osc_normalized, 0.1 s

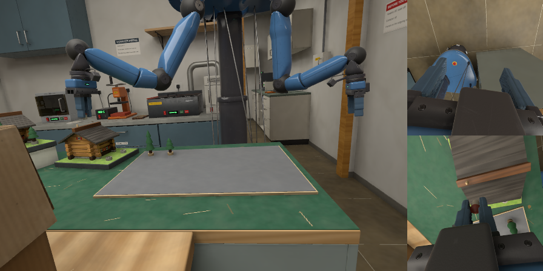R 333 -669 194, 4 -8 -100, -89 45 -8, 17. L 352 406 110, 7 5 -100, 88 -47 4, 94. Base. Camera 1175 -316 271, -97 9 -23, 11 99 -7

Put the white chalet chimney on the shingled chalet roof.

[-0.007, -0.065, -0.021, 0.036, 0.022, -0.045, 1.00, 0.000, 0.000, 0.000, 0.000, 0.000, 0.000, -1.00, 0.000, 0.000, 0.000]
